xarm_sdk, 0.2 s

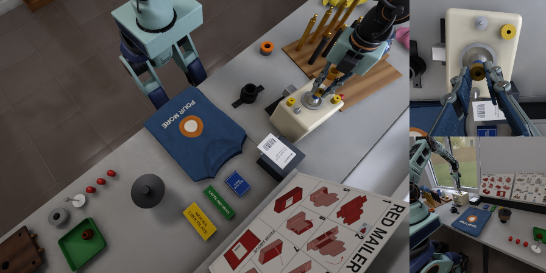R 621 189 221, 0 -1 -100, 98 21 0, 22. Base. Camera 651 -308 759, -29 22 -93, 68 73 -4
arm.set_servo_cartesian([620.7, 189.2, 221.3, 180.0, 0.4, 102.2])
arm.set_gripper_position(137)
base.move(0.0, 0.0, 0.0)

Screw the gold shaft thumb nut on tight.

arm.set_servo_cartesian([619.2, 192.4, 220.6, 180.0, 0.1, 79.7])
arm.set_gripper_position(206)
